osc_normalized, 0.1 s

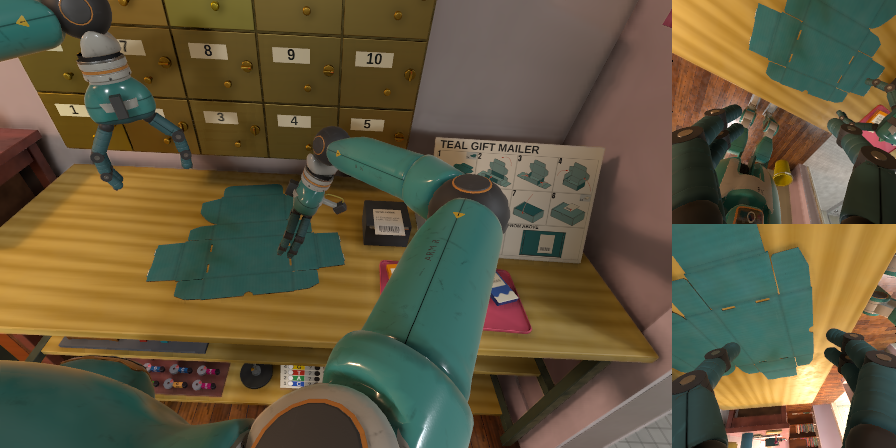R 579 -129 131, -5 38 -92, -100 -2 5, 95, tips 0 -58 146, 12 54 147, -12 54 147. L 513 90 328, -5 -9 -99, 47 -88 6, 95, tips 0 58 146, 12 -54 147, -12 -54 147. Base. Camera 28 -230 651, 75 0 -66, 3 -100 4

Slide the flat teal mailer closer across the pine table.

[0.019, 0.000, -0.025, 0.000, 0.000, 0.000, -0.39, 0.000, 0.000, 0.000, 0.000, -0.008, 0.000, 0.000, -0.008, 0.000, 0.040, 0.023, -0.111, -0.029, 0.024, 0.145, -0.40, 0.000, 0.000, 0.000, 0.000, 0.000, 0.000, 0.000, 0.000, 0.000, 0.000, 0.000, 0.000]
